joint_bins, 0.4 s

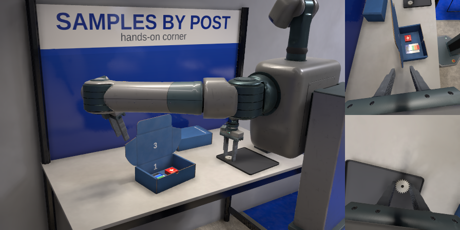R joints 75 52 -113 97 74 -57 -37, 550 -356 818, 1 0 -100, 100 -2 1, 47. L joints 88 46 -95 82 108 -69 -58, 688 257 1051, 2 -38 -93, -100 0 -2, 50. Torso joints 836. Base. Camera -474 1025 1589, 70 -65 -30, -67 -74 3

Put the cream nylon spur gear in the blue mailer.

140 131 127 139 133 119 138 88 128 128 128 128 128 128 128 100 128 128 128 128
